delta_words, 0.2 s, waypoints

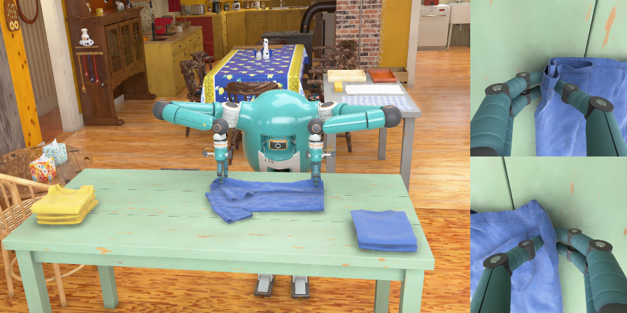R -95 849 1968, -2 99 -13, 15 14 98, 12, tips 0 -15 145, 12 14 146, -12 14 146. L 304 848 1909, -1 99 -11, -16 -11 -98, 11, tips 0 14 144, 12 -13 146, -12 -14 146. Base. Camera 1661, -2 35 94, 100 4 0

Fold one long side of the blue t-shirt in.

R up 2 open 15t500491501i500509501m500508501 L up 1 away 1 open 16t500509501i500491501m500491501 B500500500
